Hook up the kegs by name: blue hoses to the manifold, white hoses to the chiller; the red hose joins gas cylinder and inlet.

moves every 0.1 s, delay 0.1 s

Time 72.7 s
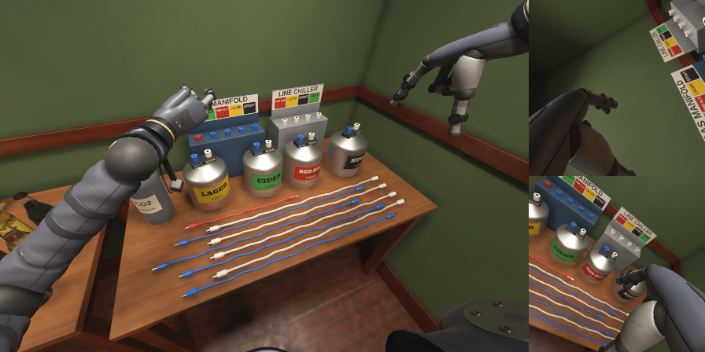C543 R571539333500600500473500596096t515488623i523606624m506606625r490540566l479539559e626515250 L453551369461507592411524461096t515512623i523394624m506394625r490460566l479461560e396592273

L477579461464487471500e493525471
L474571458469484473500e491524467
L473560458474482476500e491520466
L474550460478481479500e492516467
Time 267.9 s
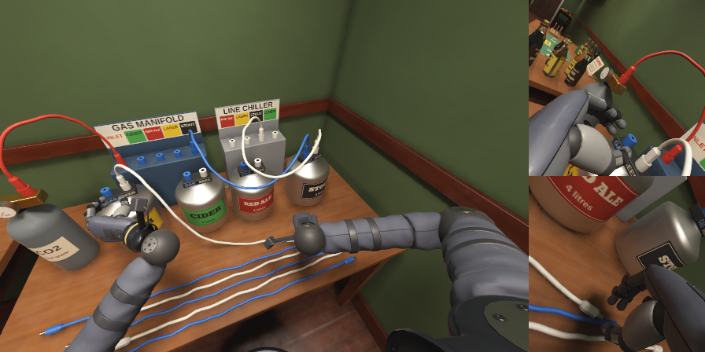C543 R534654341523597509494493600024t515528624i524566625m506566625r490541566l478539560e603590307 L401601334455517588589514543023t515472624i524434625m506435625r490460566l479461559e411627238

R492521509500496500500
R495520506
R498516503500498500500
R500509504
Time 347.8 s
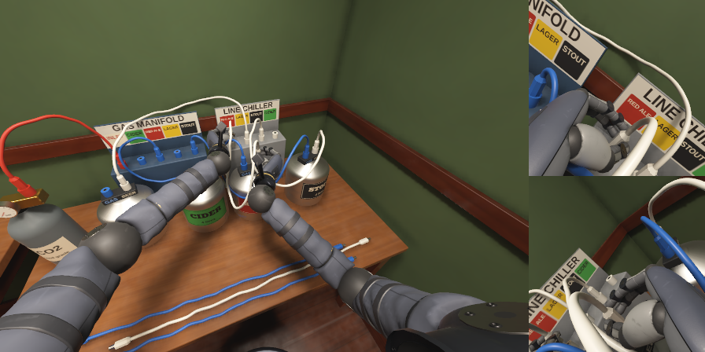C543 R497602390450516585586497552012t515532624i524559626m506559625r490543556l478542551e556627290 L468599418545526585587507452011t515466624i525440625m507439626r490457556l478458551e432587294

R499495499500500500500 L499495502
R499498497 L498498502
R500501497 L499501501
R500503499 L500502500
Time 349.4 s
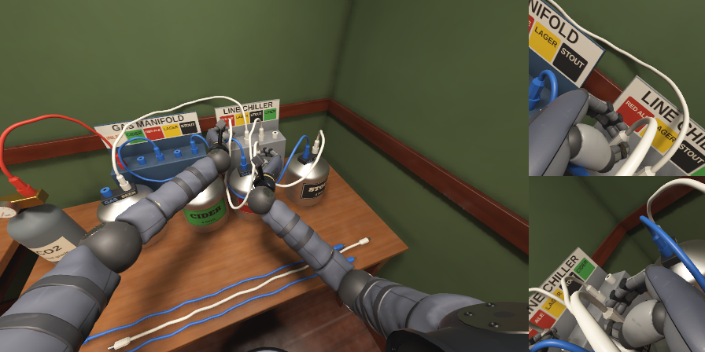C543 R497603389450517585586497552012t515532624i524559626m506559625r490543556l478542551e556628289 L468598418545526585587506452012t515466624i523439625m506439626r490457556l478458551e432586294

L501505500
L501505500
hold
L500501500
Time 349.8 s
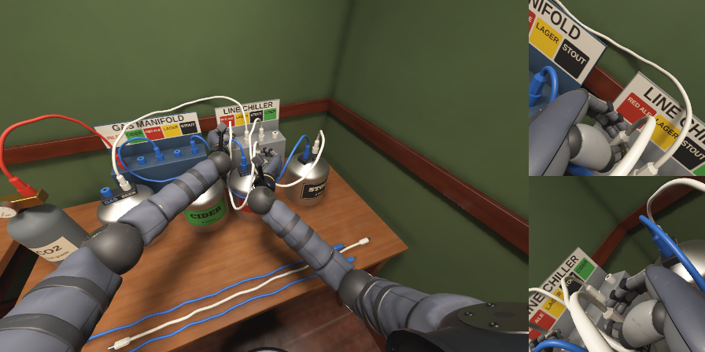C543 R497603389450517585586497552012t515532624i524559626m506559625r490543556l478542551e556628289 L468600417545526585587506452012t514466624i524440625m506439626r490457556l478458551e432587294

hold
hold
R500505501t504535484i496481493m499483492l501500501e503499501 L501505500t503475490i498512496m500514494e500497501
R499509501t506545475i495476489m498478488 L501509501t505465483i497517493m499519490e502497502
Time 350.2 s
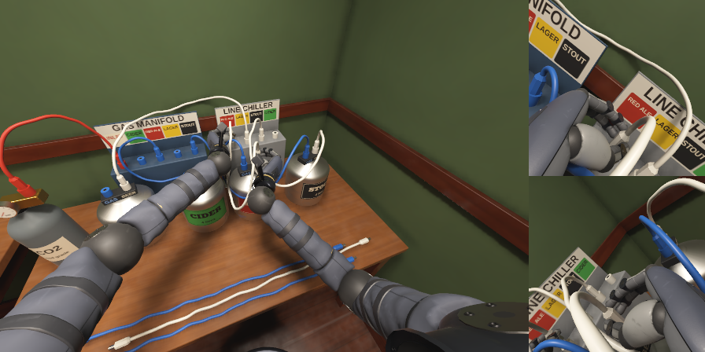C543 R497603389450517585586497552012t515532624i524559626m506559625r490543556l478542551e556628289 L468600417545526585587506452012t515466624i524440625m506439626r490457556l478458551e432587294

R499510502t506546473i495475488m498478487 L501511501t506461479i496520492m499521489e502498501
R498511503t506546473i495474488m497477487 L502512502t506458475i495522490m500523487e503499501
R498510503 Lt506457474i495523489
Li495525489m502523487
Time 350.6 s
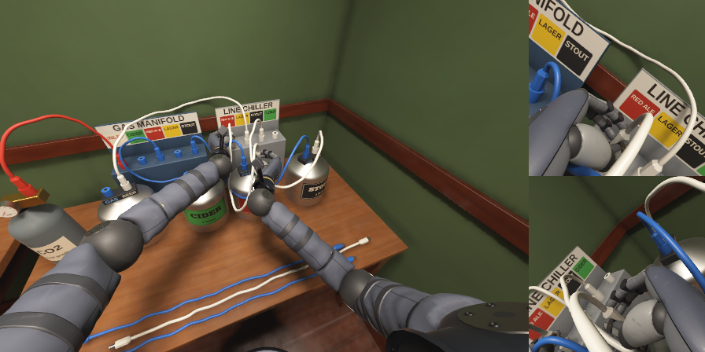C543 R496604389450516585586497551011t516534624i523560626m506559625r490543556l478542551e557628290 L468602418545526586587507452010t516464623i524438626m504440625r490457556l478458551e433586295

hold
hold
hold
R499504502 L502502501
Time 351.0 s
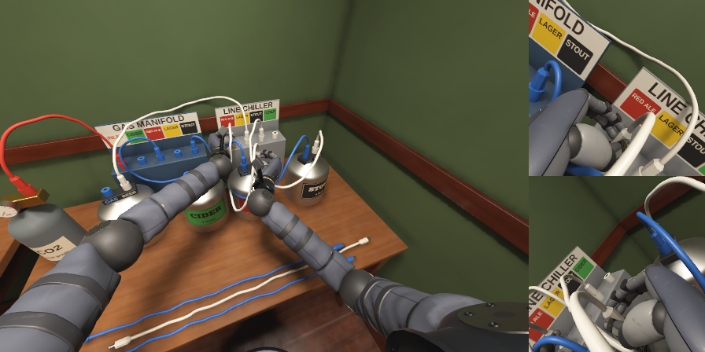C543 R496604389450516585586497551011t516534624i523560626m506559625r490543556l478542551e557628290 L468602418545526586587507452010t518464623i521438626m505440625r490457556l478458551e433586295

R500501502 L502501501
R500502502 L502502502
R499504502 L502503502
hold
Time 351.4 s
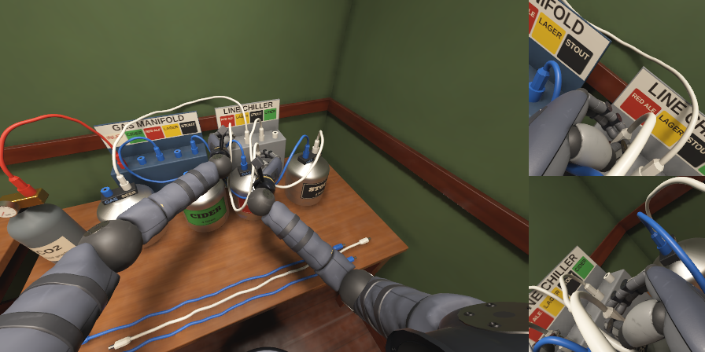C543 R497604389450516585586497551011t515534624i522560626m506559625r490543556l478542551e557628290 L468602418545526585587507452010t518464624i521438626m505441625r490457556l478458551e432585295

L503504502
hold
hold
R499507502
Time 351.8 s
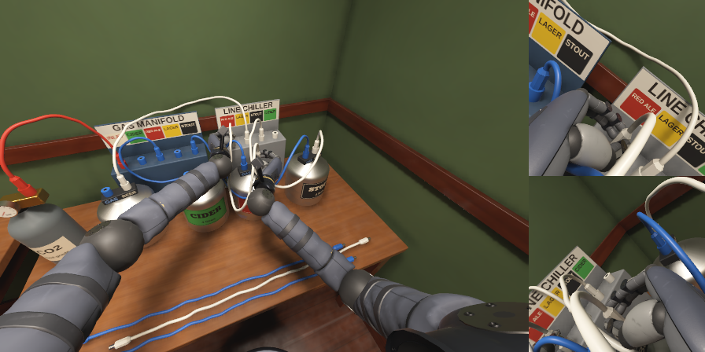C543 R496604389450516585586497551011t515534624i522560626m506559625r490543556l478542551e557628290 L468602418545526585587507452010t518464624i521438626m505441625r490457556l478458551e433585295

R498508502
R498508502
hold
hold
R499504501t502525490i499485495m499488495 L501502501t503461478i498524490m500521489r500500501l500500501
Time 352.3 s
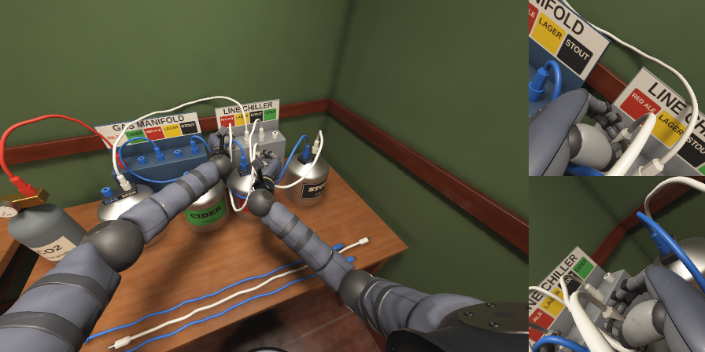C543 R496604389450516585586497551011t516534624i522560626m506559625r490543556l478542551e557628290 L468602418545526586587507452010t518464624i522438626m505440625r490457556l478458551e433586295

R499501500t499500500i500499500m500499500 L500500501t500478491i500514495m500511495r500500503
R499500500t500499500i499501500m500501500 Lt498500499i503502499m501498499r500502508l501502504
Rt500498500i499503500m500502500 Lt498508501i506497500m502494500r500501506l501503507
Rt501497499i499504499m500503499 Lt496508501i503496500m501493501r500501503l501502507
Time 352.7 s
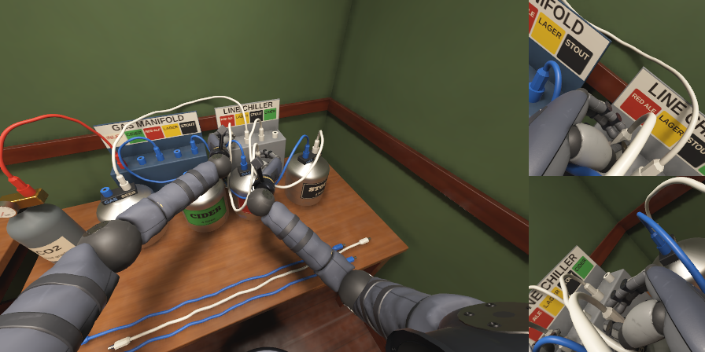C543 R496604388450517585586497551015t515531625i523562627m506561626r490543556l478542551e557628289 L468602418545526585587506452013t518466624i522437626m505439625r490459561l479460554e432585294

Rt500495499i500506499m500506499r500499502l500499501 Lt497508501m501495501r500500502l500501506
Rt500496500i500504499r500500504l500500503 Lt498505500m501498500r500500502l500500504
Rt499498500i501501499m500502500r500499504l500499504 Lt499503500r500500502
R501500500t500500501i501499500r500497504 Li499501500m500501500
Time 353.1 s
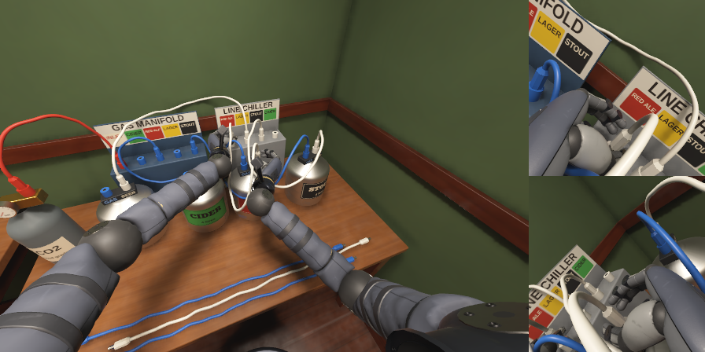C543 R496604388450517585586497552025t515527624i523567626m506567625r490543559l478542553e556628289 L468602418545526585587506452026t514474625i524434626m507433625r490459565l479461561e432585294

Rr500497504l501497504 Lr500501501
R501500500t500501500r500499505l501498503 Lt500499500
Rl501499503 Ll501500499
L500500500
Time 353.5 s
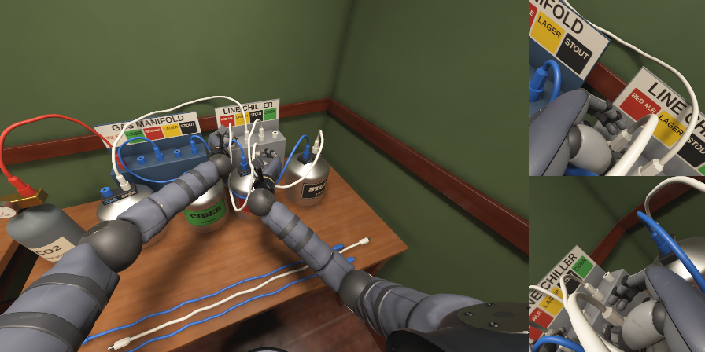C543 R496604388450517585586497552024t515528624i524566626m506566625r490540565l479539558e557628289 L468602418545526585587506452025t514475625i523435626m506434625r490460566l479461562e432585294

Rl500500501 Lt501499499
R500499500500500501500 L500499500500500498500t501498499l500500499
R500498500500500503500 L500497501499500494500l500500499
L500497501499500494500l500500499
R500499500499500501500 Ll500500499
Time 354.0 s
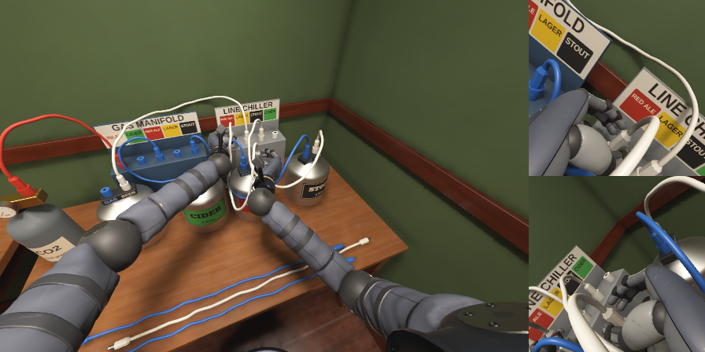C543 R496604389449516585586499552023t515528624i524566626m506566625r490540566l479539559e556628289 L468602418546525585587502452023t515472624i523435626m506434625r490460566l479461560e432585294

L500500500500500499500l500500499
Lt500500501
hold
L500500500
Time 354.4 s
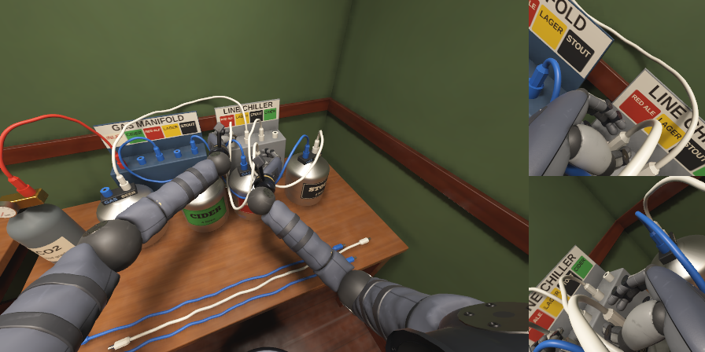C543 R496604389449516585586500552023t515528624i524566626m506566625r490540566l479539559e556628289 L468601418547524585587500451023t515472624i523435626m506434625r490460566l479461559e432585294

Rt500503500i500495499m500497500 Lt500496500i500505500m500504500
Rt500504500i500494499m500496500 Lt500494500i500506500m500505500
Rt500504500i500495500m500496500 Li500506500m500505500
Rt500499500i500496500m500496500 Lt500500499i500506500m500505500
Ri500496500m500496500 Lt501493498i500505499m500503499
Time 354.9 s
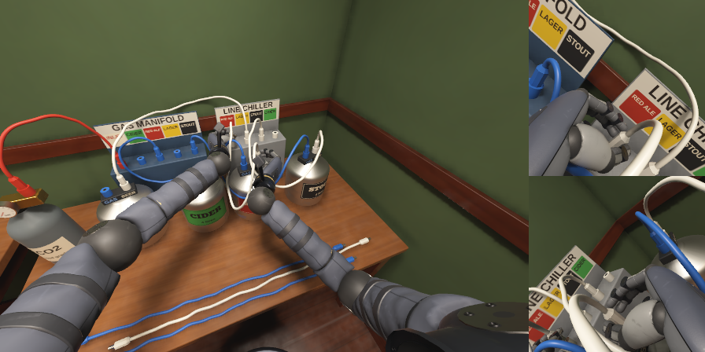C543 R496604389449516585586500552017t515530624i524561625m506563625r490540566l479539559e556628289 L468601418547524585587500451016t515469625i524439626m506438625r490460566l479461559e432585294

Ri500500499m500495500 Lt502479493i498510496m499509496r500499498l500500498
Rt501512497i499495498m500496498r500500499l500500499 Lt504467487i497515493m499514493r500500497
Rt502521494i498491497m499493496r500500497l501500497 Lt504465485i497517493m499516492r500500497l501500497
Rt502525492i498489497m499491495 Li497517493r500500497
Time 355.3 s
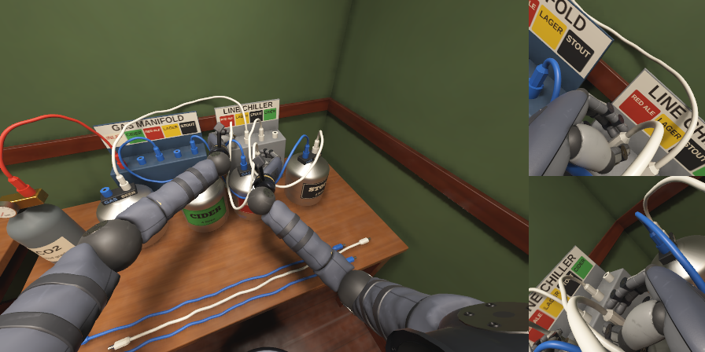C543 R497604389449516585586500551016t515529624i524559625m506559626r490540566l479539559e556628289 L468601418547524585587500451012t514468624i524441626m506440625r490460565l479461558e432585294

Rr500500497l501501497 Lt505466484r500500497l501499498
Rt502523491i498489496m500490495r500500497 Lt505465484i496517493r500500497l501499498
R500501501t503524491i498488495l500501498 Lr500500497l500500498
R500501502m499489495r500500497l500500498 L499500501i496518493m498517492l500500498
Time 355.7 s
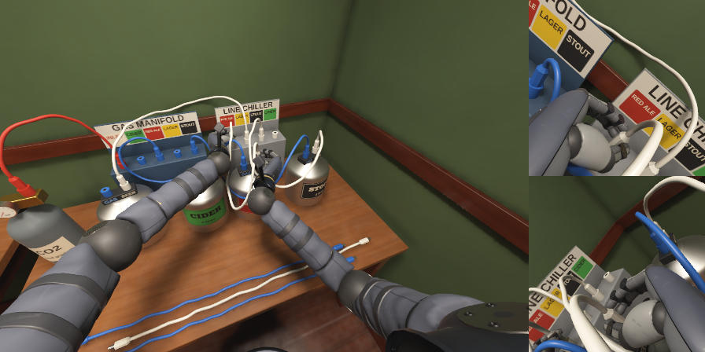C543 R496604389449516585586500552011t515533624i524558625m506559625r490540562l479540555e556628289 L468601418547524585587500451011t515467624i524442626m507440625r490460561l479460555e432585295

Rt503525490l500500498 Lr500499497l500500498
Rt503528488i497486495m499488494r500501497l500501498
Rt503531486i497485494m500486493l500501498
Rt503531486i497484493 Lr499499499l500499499
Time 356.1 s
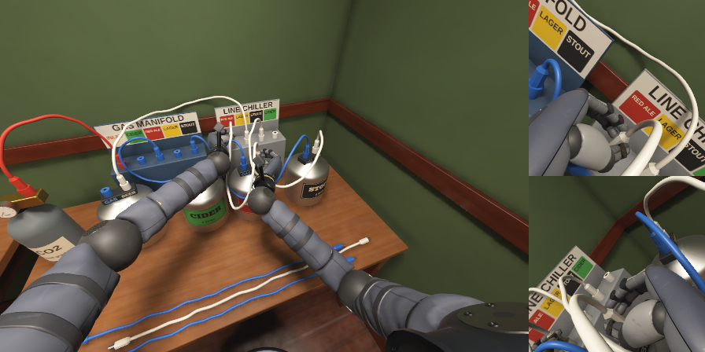C543 R496604389449516585586500552011t515533624i524558625m506559625r490540558l479540553e556628289 L468601418547524585587500451011t515467624i524441626m506440626r491459557l479460552e432585295

Rm499486493r500501499l500501499
hold
L500501501r500498499l500499499
Rr499501499
hold
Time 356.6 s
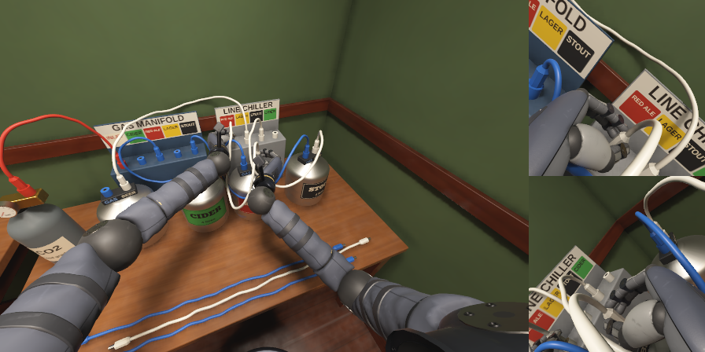C543 R497604389449516585586500552010t516533624i524558625m507559624r490542557l478542551e556628289 L468601418547524585587500452011t515467624i524441626m506440626r490458557l478459551e432585295

hold
R498503502499500500500t506543475i495477489m498480488 L501505501501500500500t507454473i495525488m499523487
R498506503498500499500t506545473i495476488m498478488 L502508501t508451470i495527487m499525486
R497509503t506546472i494474488m498476487 L502510502t508451469i494527486m499525485
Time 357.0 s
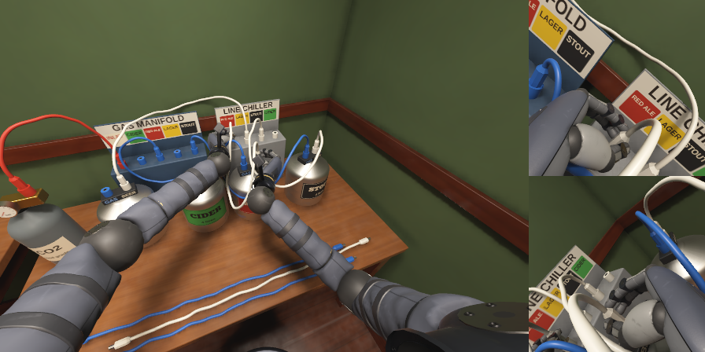C543 R496604389449517585586500551009t516534624i525558625m506559624r490542556l478542551e556628290 L468602419547523585587501452010t515466624i524442626m506441625r490457556l478458551e433585295

R497512503t507546471 L502513503
R497514504t507546471i493473487m499475486e501500500 L503515503t507451469i494528486m499526485
R497515504t506546471 L503516503
Ri493471486m498474485
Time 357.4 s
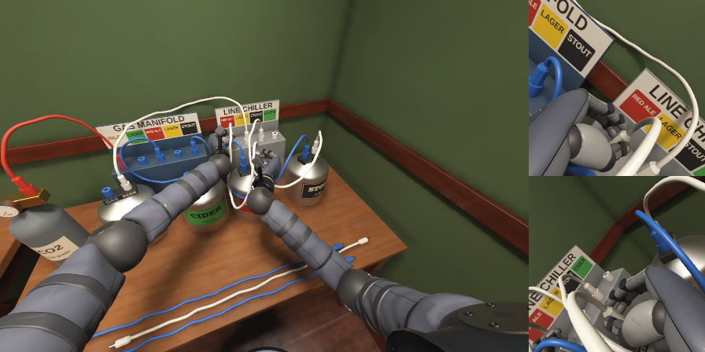C542 R496605390450516585586500551009t517536623i525559626m506560625r490542556l478542551e555628291 L468602420547522586588501452010t516465624i525441626m506440626r490457556l478458551e434586296

hold
R496514505
hold
R497512505
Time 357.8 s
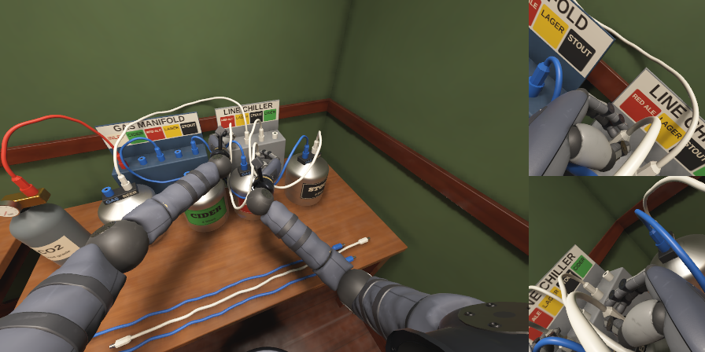C542 R496605391450516585586499551009t517536623i525559626m507560625r490542556l478542551e556628291 L468602420547522586588502452010t517465624i525440626m506440626r490457556l478458551e435586296

hold
R497511505 L503514503500500500500
R497511505496500500500 L503514503501500500500
R497513506 L503516503
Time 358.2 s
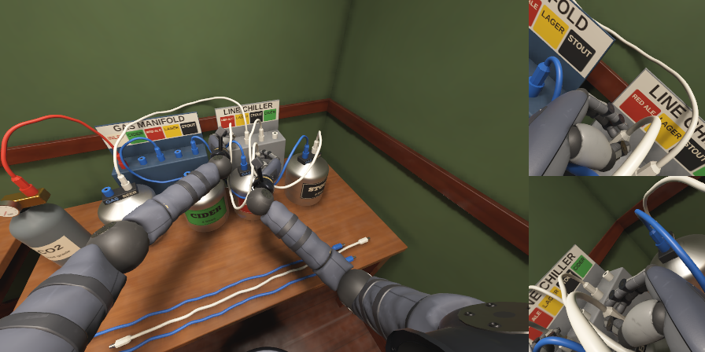C542 R496605390450516585586499551009t517536623i525559626m507560625r490542556l478542551e556628291 L468602420546521586588503452010t517465624i525440626m506440626r490457556l478458551e435587296

R497517506 L503519504
R496519506 L503521505
R496520507 L503523505
R496521507 L503521506
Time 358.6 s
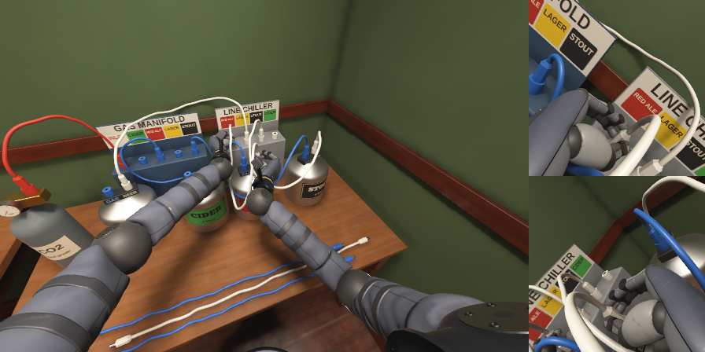C542 R496606391450516585586499551009t517536623i525559626m507560625r490542556l478542551e555628292 L468604420546520586588504452010t517465624i525440626m506440626r490457556l478458551e436587297

R496522508 L503522506
hold
hold
R498510504 L501510504
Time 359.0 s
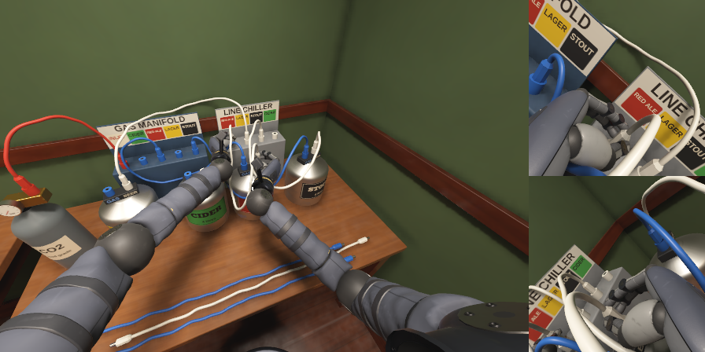C542 R496606392450516585586499551009t517536623i526560627m507560625r490542556l478542551e555628292 L468604421546519587588504452010t517465624i525440626m506440626r490457556l478458551e437588297

R500500501 L500501501497501499500
R500496501e503499502 L500498501e487497499
R500494500t507547470i493471485m498473484 L500496501
L501496500
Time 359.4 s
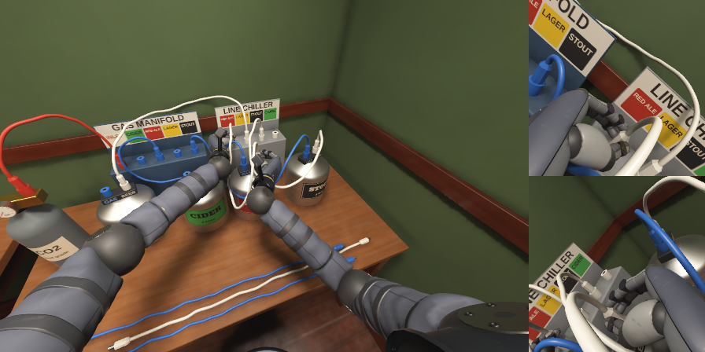C543 R496605388450519584586500551009t515536623i525558626m506560626r490542556l478542551e556628289 L468603418547521586587502451010t515465624i524441626m506440626r490457556l478458551e433588294

L501496500
hold
hold
R500496499t508544474i495474487m499476486 L500496500t507454473i495526487m499524486r500500501l500500501
R500495498t504526489i497487494m500487493r500499502l501499503 L500495499t504473488i497514494m500513493r500501502l501501503
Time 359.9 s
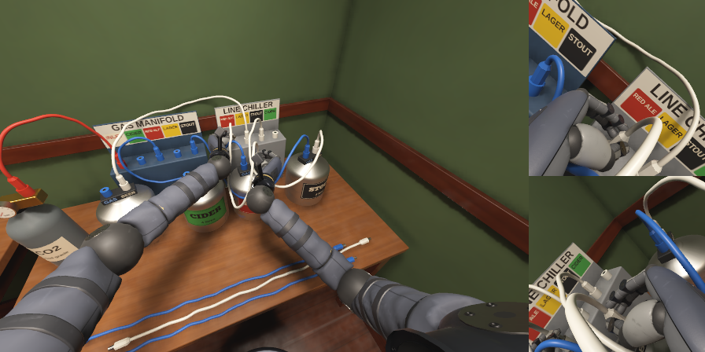C543 R496604388450520584586501551009t514535623i524558626m506559626r490542556l478542551e556627289 L468603417547522586587502451010t515465624i524441626m506440626r490457556l478458551e432587293

R501492497500499499500t502502499i500502498m501501498r500498507l501498507 L499491497t501497498i499499498m500499498r500501505l501502507
R502489495500498497500t502493501i501508500m500506500r500498508l500498505 L497485494500500500500t501506500i500493499m500494499r500502505l500502504e491501497
R506483492498497494500t504492501i501511501m500508501r500499506 L492473489498500501500t502507500i501492500m500494500l500501503e482500496
R509480490496495492500i500507501m500506501r500500502l500500502 L487468485495501502500t501508501r500500502l500500503e471493496
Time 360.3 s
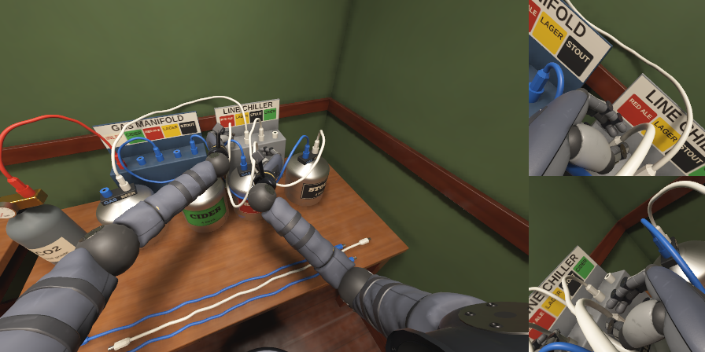C543 R497601387449521583585498553015t514532624i524562625m506563625r490540563l478540557e556627290 L467598416547522585587502451016t515468624i523437625m506436625r490459561l478461556e430587293

R512477491496494491500t500497500i500502500m500502500r500500502 L485465482492502504500i500498500r500500502l501500504e465484496
R514476491495494490500 L484466480490502505500t500501500m501500500r500500502l501500504e465478496
R516476490495494490500i500499500m500499500l501500501 L483468475489503505500t500499500i500501500m500501500r500500502l501500503e465476495
R517477490496494490500 L481471471489503506500r500500502l500500501e465476492
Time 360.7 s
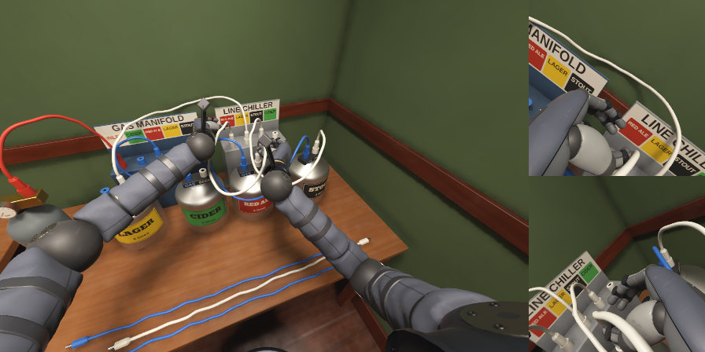C543 R502592383446532578580492559024t515527624i524566626m506567625r490540566l478540558e563624294 L461585409547533582587501450025t515473624i524434625m506434625r490459564l479461560e417581291

R519479490496495490500 L480474469490503506500l500500499
R520482491496495490500 L480480468490503506500r500501501
R519485492496495491500 L481486470491503505500
R517489493497495492500 L484490475492502504500
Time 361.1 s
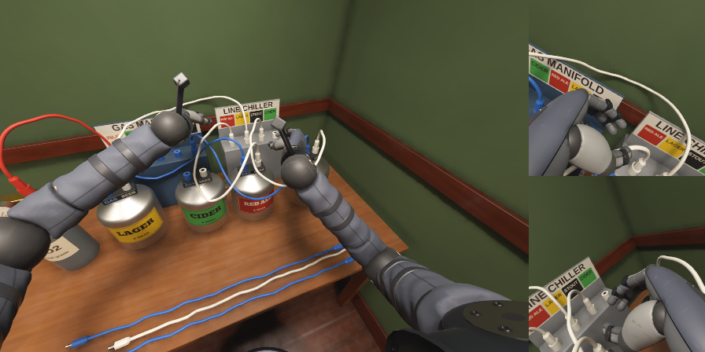C543 R511582379446546570572483567023t515527624i524566626m506566625r490540566l479539559e571619300 L452573394546551573584500446023t515472624i524434625m506434625r490459566l479461560e402572287

R512493495498497495500 L489494483494501503500
R507497497499498497500 L494497490497501502500
R503499499 L497500495
R501500500
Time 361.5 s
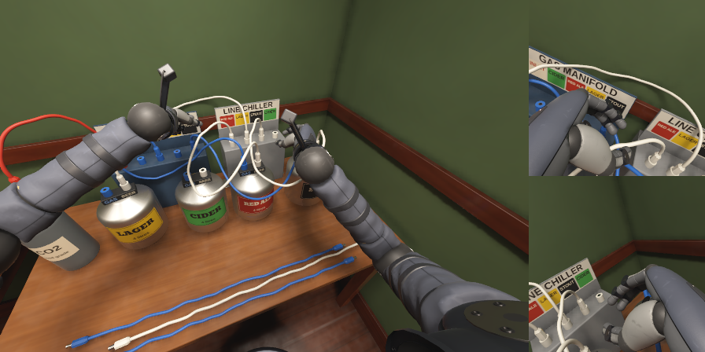C543 R515579376446552566567480571023t515527624i524566626m506566625r490540566l479539559e577616301 L447571387546557568583500444023t515472624i524434625m506434625r490460566l479461560e396569283

hold
hold
hold
hold
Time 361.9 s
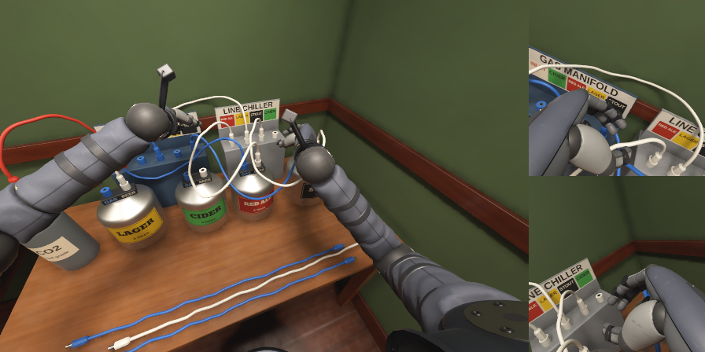C543 R515579376446552566567480571023t515527624i524566626m506566625r490540566l479539559e577615301 L447571387546557568583500444023t515472624i524434625m506434625r490460566l479461560e395569282

hold
R500501500
hold
hold
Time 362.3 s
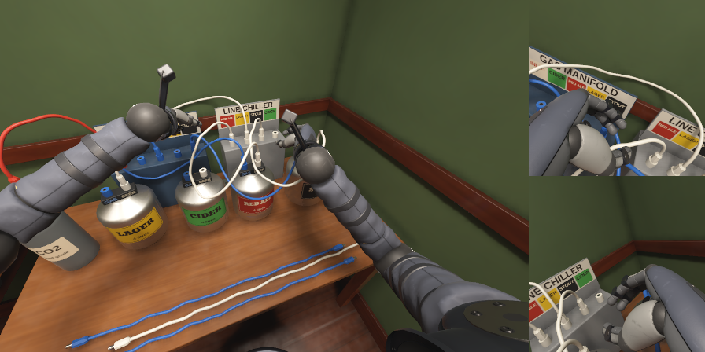C543 R515580376446552566567480571023t515527624i524566626m506566625r490540566l479539559e578616301 L447571387546557568583500444023t515472624i524434625m506434625r490460566l479461560e395569283

hold
hold
hold
hold
